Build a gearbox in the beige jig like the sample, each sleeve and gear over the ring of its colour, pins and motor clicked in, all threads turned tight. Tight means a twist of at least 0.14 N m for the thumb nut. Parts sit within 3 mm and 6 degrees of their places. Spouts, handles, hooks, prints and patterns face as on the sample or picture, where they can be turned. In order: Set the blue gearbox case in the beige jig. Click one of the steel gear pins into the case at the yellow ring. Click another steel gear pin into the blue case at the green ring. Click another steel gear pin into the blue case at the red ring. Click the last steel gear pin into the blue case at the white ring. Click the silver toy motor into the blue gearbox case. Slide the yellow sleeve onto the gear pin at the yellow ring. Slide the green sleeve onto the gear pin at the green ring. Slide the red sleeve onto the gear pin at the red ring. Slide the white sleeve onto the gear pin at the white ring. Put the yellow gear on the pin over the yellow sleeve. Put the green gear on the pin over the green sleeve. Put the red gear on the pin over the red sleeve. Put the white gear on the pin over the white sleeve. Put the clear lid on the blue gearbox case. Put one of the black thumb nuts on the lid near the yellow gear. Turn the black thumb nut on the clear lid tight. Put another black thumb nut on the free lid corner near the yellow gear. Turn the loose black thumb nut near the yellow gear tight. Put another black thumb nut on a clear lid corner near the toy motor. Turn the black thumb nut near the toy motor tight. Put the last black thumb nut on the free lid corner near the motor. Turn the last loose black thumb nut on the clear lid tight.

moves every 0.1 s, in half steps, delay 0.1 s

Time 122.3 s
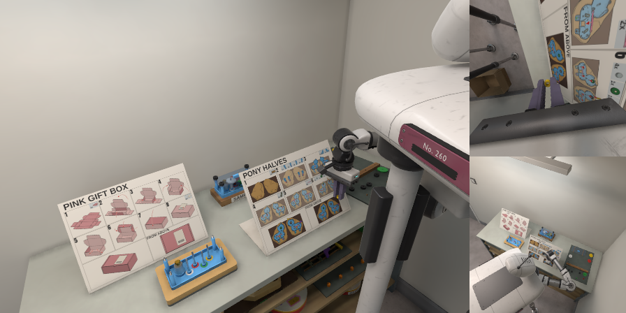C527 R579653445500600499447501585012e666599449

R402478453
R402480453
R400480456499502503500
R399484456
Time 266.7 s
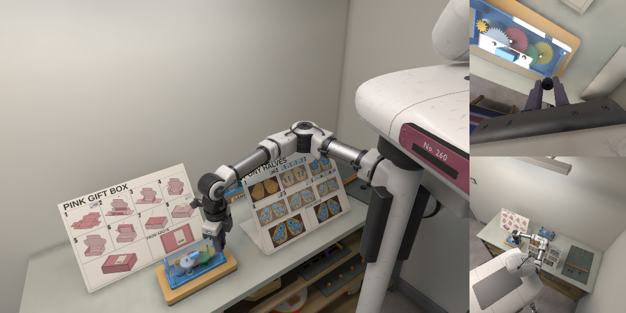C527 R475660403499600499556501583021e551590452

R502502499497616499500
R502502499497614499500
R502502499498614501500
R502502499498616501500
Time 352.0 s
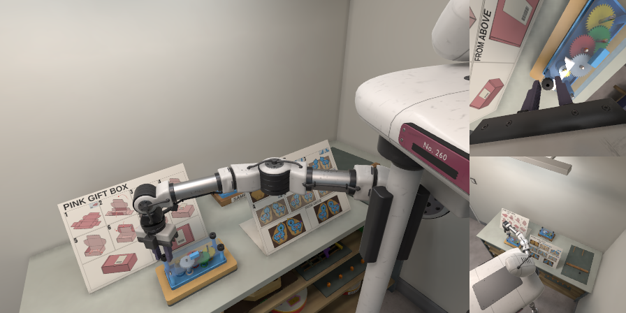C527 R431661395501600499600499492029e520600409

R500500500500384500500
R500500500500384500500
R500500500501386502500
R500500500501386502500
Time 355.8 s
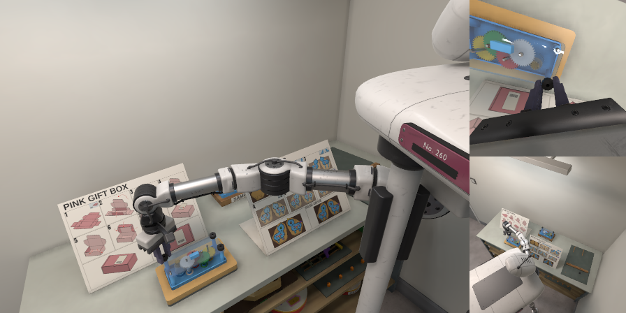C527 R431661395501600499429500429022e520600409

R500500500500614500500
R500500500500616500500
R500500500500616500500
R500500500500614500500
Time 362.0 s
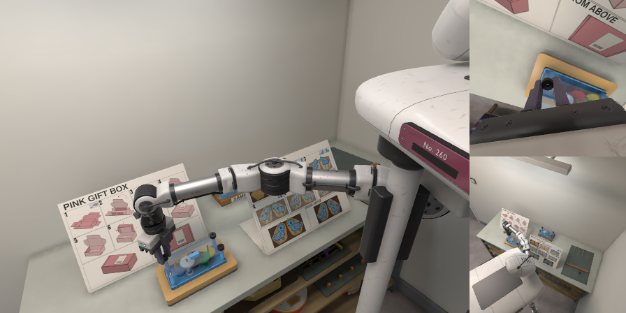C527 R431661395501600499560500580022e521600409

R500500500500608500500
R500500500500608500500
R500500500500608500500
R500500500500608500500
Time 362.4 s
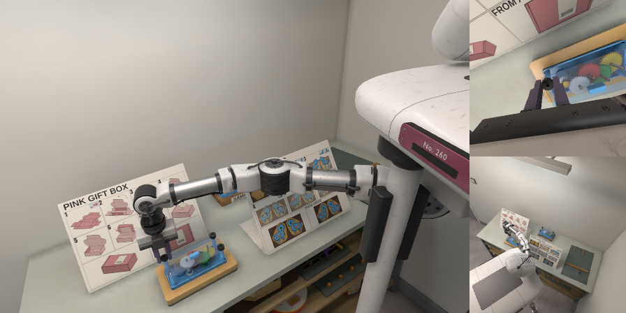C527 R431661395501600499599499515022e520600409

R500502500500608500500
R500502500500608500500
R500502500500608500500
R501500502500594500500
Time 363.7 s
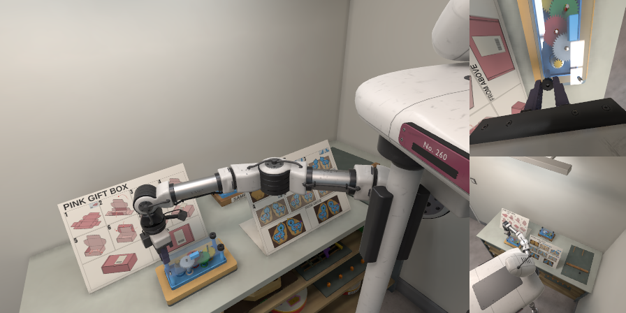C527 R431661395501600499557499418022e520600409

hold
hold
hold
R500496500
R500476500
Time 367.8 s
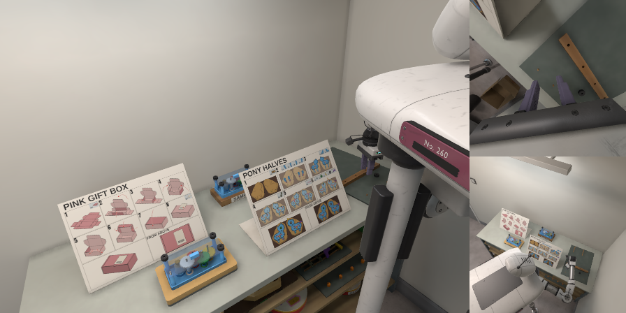C527 R632655492499600499484500599035e687605421

R594532592500454500500e489512520
R588534589500454500500e485508526
R578544580502458499500e481514532
R557548563501466497500
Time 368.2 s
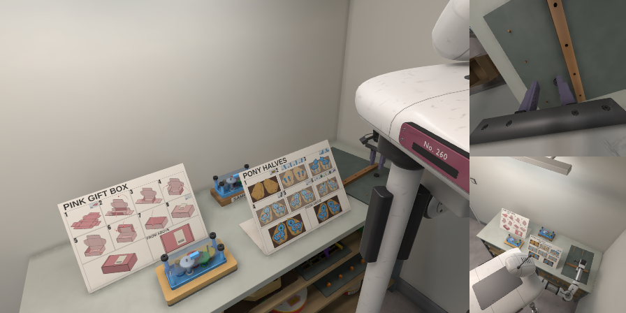C527 R651663509498600499454500589035e685608426

R530546535501480497500
R506534515502490499500
R497520503
hold
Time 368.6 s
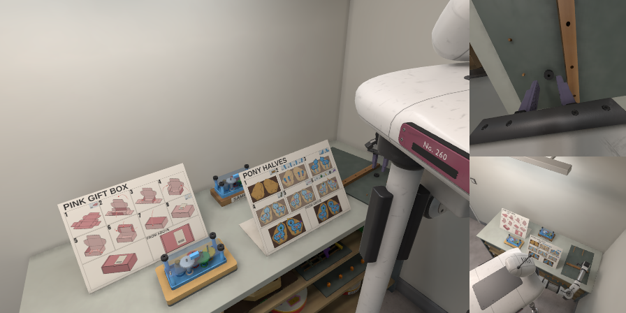C527 R655670514499600499446500584035e683610428

hold
hold
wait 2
R498520501
R496540502
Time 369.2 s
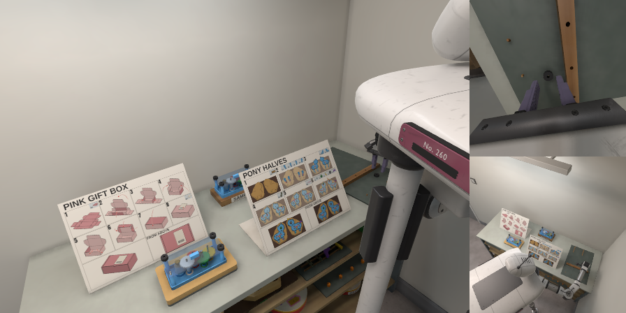C527 R655671514499600500446500584035e683611428

R496544502
R498534501
R499518498
hold
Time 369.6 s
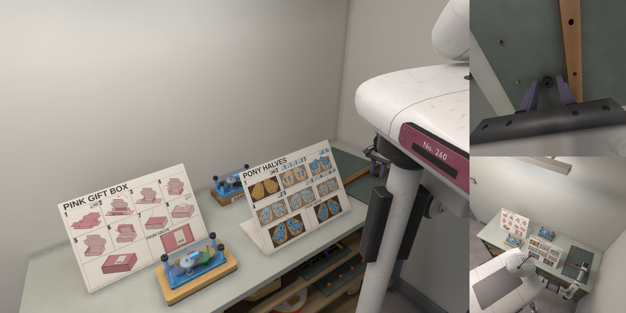C527 R654679514499600499446500584035e682614428

R500500500
R500500500500498500465
hold
hold
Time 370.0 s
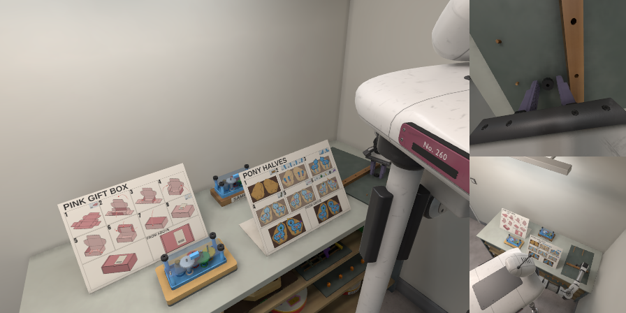C527 R654679514499600499445500584035e682614428

hold
hold
hold
R500498500
R501486502
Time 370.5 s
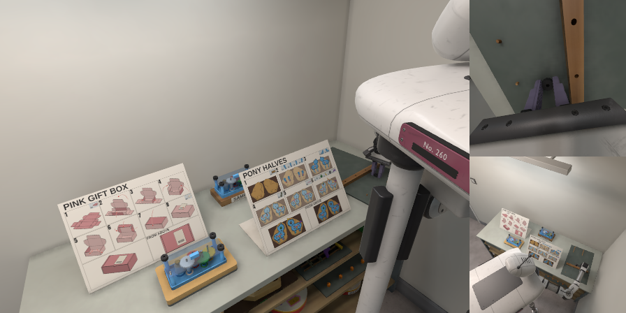C527 R654679514499600499445500583021e682614428

R501474502
R500466500
R499468498
R500480500
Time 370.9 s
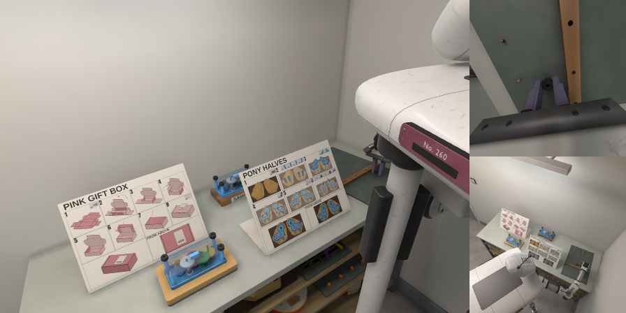C527 R654674514499600500445500583021e683611428

hold
hold
hold
R486492482500494500500
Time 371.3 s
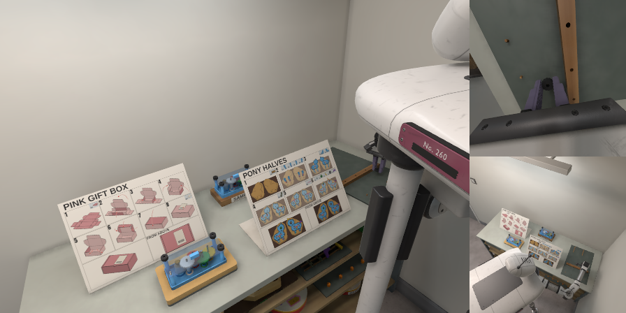C527 R654672514499600499445500583021e683611428

R466484462500488500500
R445472437500480500500e518494471
R428466418498472501500e520492465
R414462406498466501500e517490469
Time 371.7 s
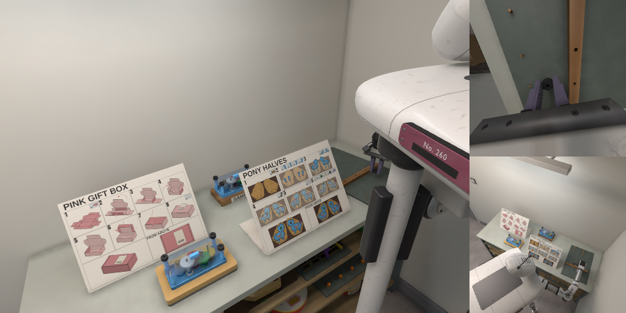C527 R644667503499600500434500575021e686609423

R406460403498466501500e512490477
R403462405498466501500
R403464405498464501500
R399466406498464501500
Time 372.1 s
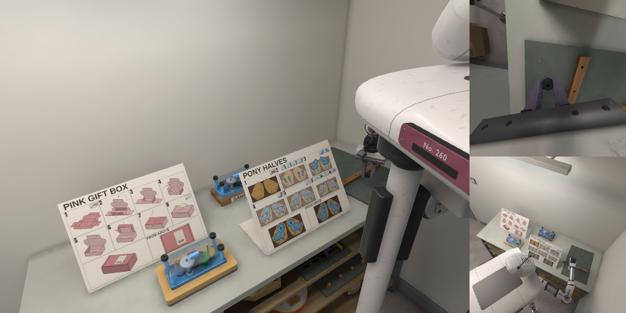C527 R624659483500600499417500556021e688607419

R395468408498464501500
R392472409498464501500
R391474412498464501500
R388478415498464501500
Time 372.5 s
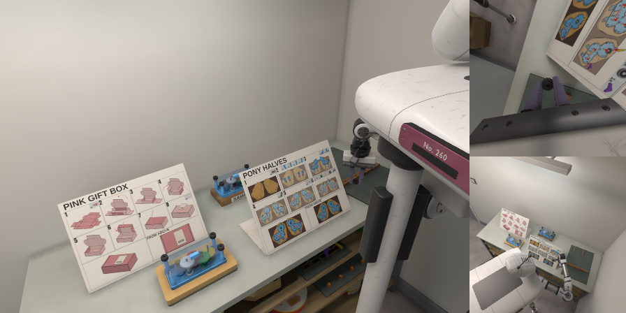C527 R602653464500600499406500534021e684603427

R385480419498464501500e436488590
R382484422499464503500e420492602
R379486426501464502500
R376490429501464502500
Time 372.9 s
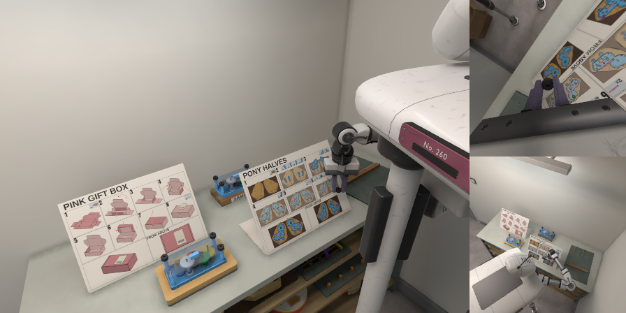C527 R578649448500600499400500508021e668600447

R373494432498464501500
R370498436498466501500
R370502440498466501500
R371502442499464503500
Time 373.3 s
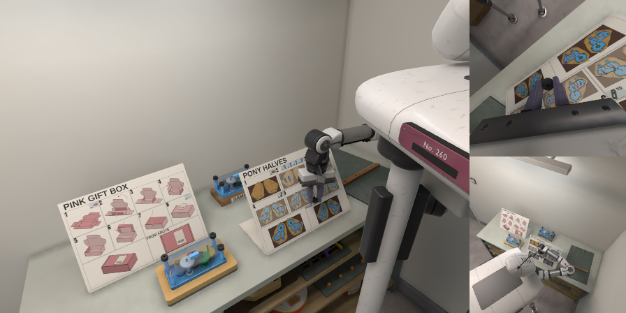C527 R552648435501600499401501483021e636596466

R369502443499464503500e333498537
R369502443501464502500e333504521
R369502443501464502500
R369500443501464502500
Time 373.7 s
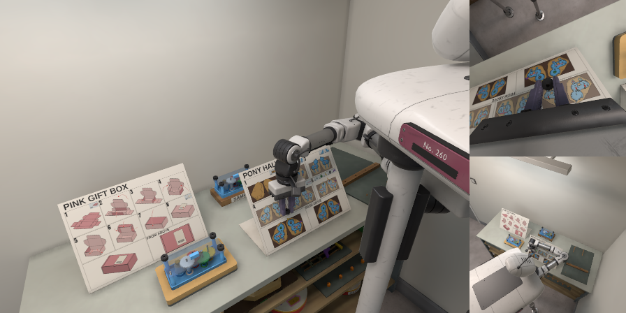C527 R525649423501600499409500459021e601595471

R369500443499466503500
R370500440498466501500
R370500440500464500500
R370498440501464502500
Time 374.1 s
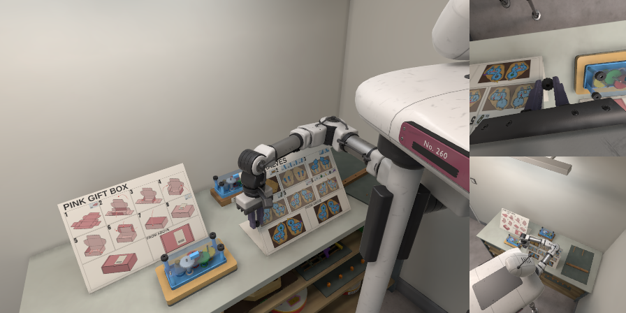C527 R499649410501600499422500437021e571594464

R368496441499464503500
R371494442499464503500
R371494442501464502500
R370496440501466502500
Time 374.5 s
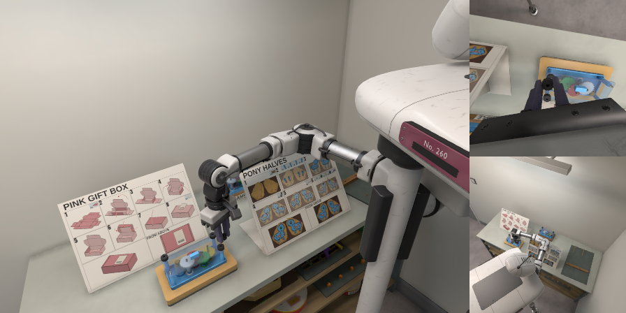C527 R472648398501600499441500419021e547594448

R370498440501466502500
R373504443501466502500
R382512448501468502500
R409524461501474502500
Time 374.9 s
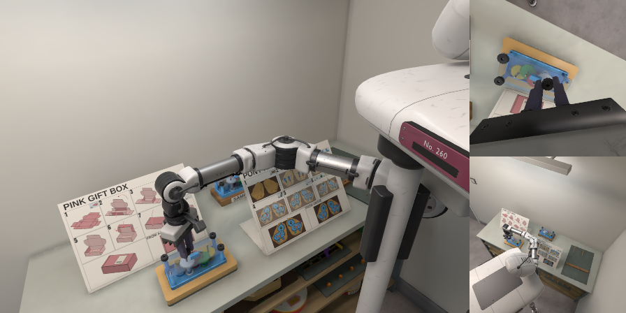C527 R447649385502600499462499408021e527594424

R440530476501480502500
R468530492501488502500
R487524501
R497520503
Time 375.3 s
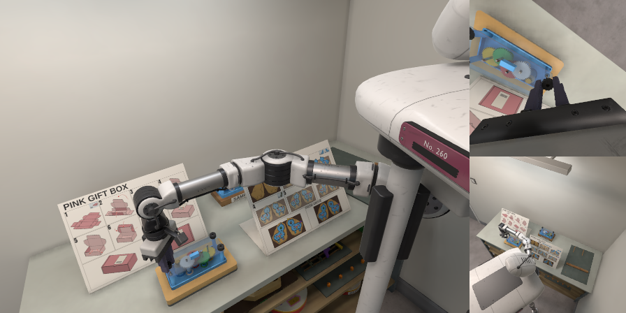C527 R439655381501600499471500404021e522597414

R501516502
R501512502
hold
R500502500
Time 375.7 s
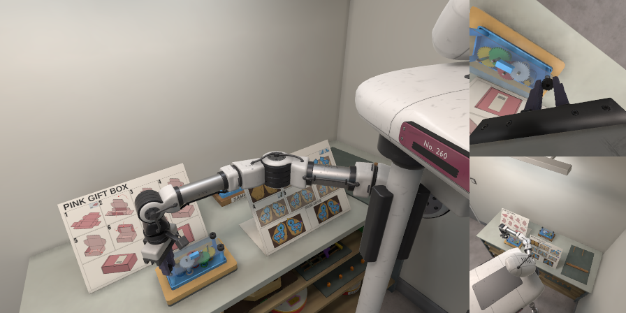C527 R439657382501600499471500404021e523598415

R500502500
hold
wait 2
R500502500
R502506499
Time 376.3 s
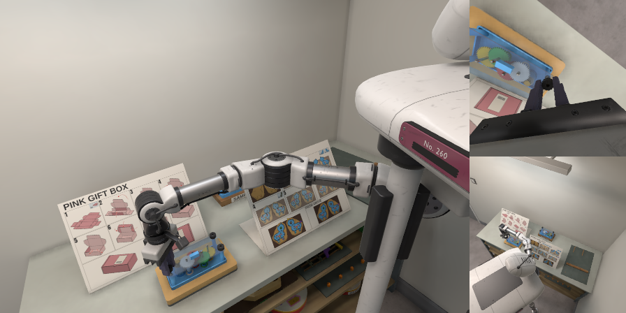C527 R439657382501600499471500404021e523599415

R502508499
R501508502
R501508502
R500510500
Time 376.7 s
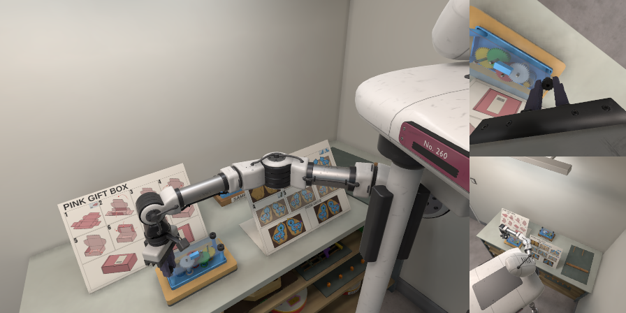C527 R439659382501600499471500404021e523599415

R500510500
R500508500
R500506500
hold
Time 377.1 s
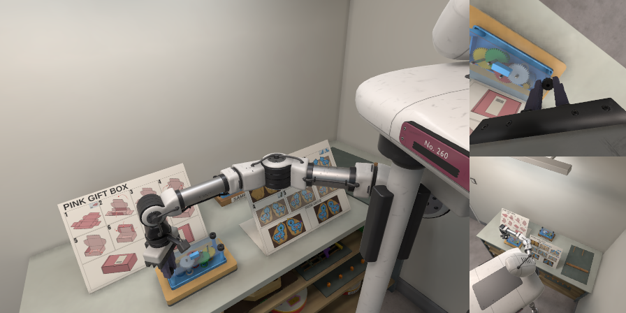C527 R439660382501600499471499404021e523600415

hold
R500506500500544500500
R500506500500590500500
R500506500500612500500e501510502
R498506501500614500500
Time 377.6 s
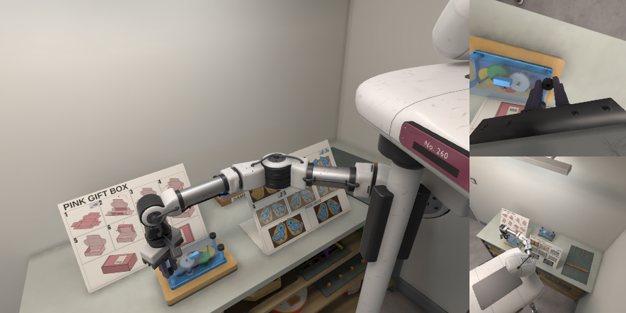C527 R439660382501600499429500430021e523600415

R498506501500616500500
R498506501500616500500
R498506501500614500500
R498506501500614500500
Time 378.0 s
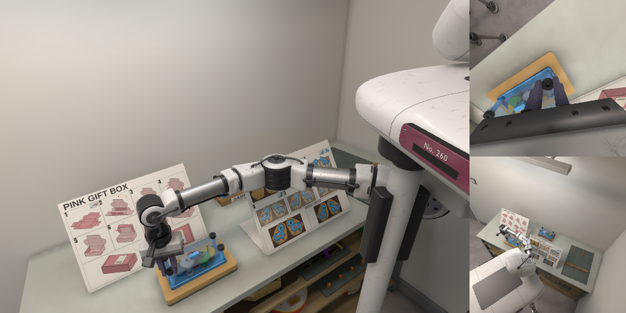C527 R439660382501600499400501504021e523601415

R498506501501616502500
R499506503501616502500
R501506502500614500500
R501506502500614500500
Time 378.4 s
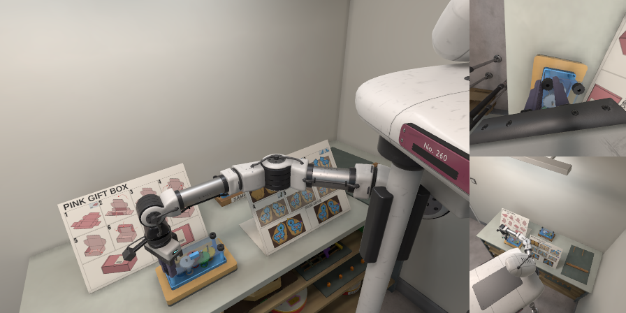C527 R439660382501600499434501575021e522600415

R501506502500616500500
R501506502500616500500
R501506502500616500500
R501506502500614500500
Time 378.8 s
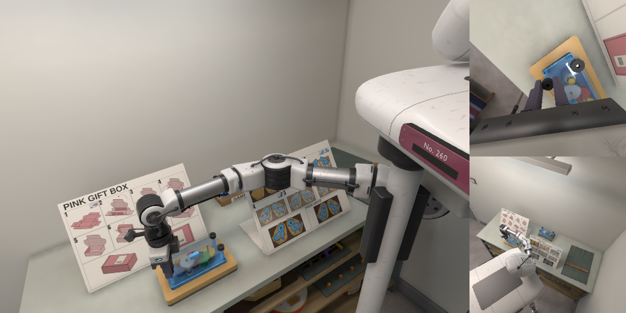C527 R439660382501600499510501600021e523600415

R501506502500614500500
R503506501500616500500
R503506501500616500500
R503506501500614500500
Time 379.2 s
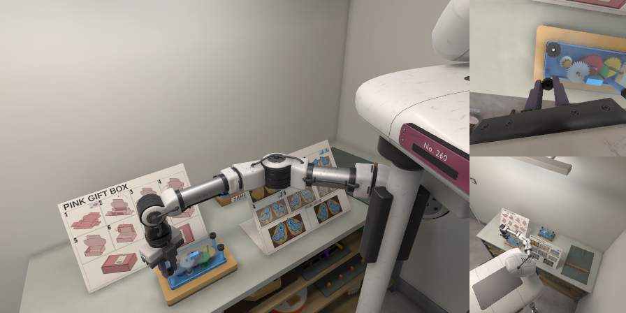C527 R439660382500600499579500561021e523600415

R503506501500614500500
R502506499498616501500
R502506499498616501500
R502506499498616501500
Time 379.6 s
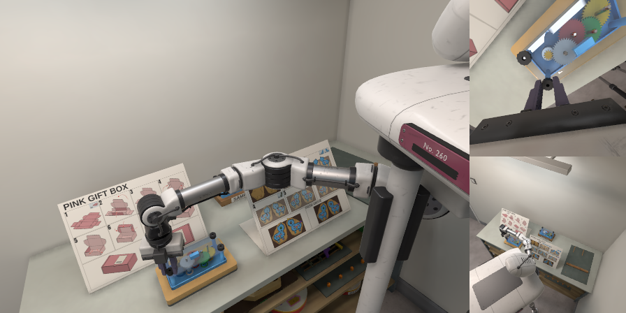C527 R439660382500600499599500485021e523599415

R502506499499614498500e500510500
R502506499499608498500
R502506499500570500500
R500504500500528500500
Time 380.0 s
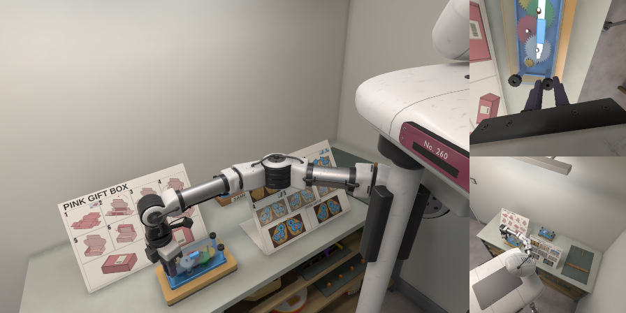C527 R439660382500600499566499425021e523600415

hold
hold
R500504500500500500510
R500504500500500500508
hold
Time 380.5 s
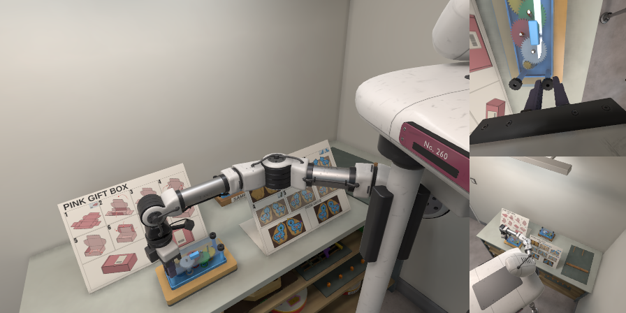C527 R439660382501600499565499424025e523600415

R500504500
R500502500500494500500
R500500500500456500500
R499500498500412500500
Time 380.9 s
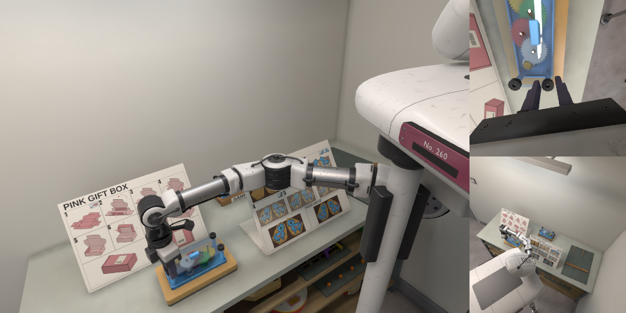C527 R439661382501600499573499432029e523601415

R499500498500390500500
R500500500500386500500
R500500500500386500500
R500498500500386500500
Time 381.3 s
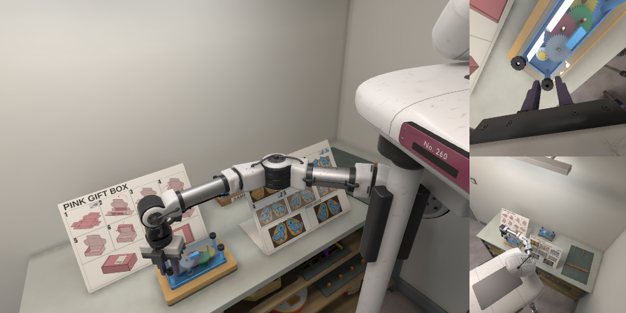C527 R439661382501600499600499505029e523600415

R500498500500384500500
R500500500500384500500
R500500500500386500500
R500500500501386502500
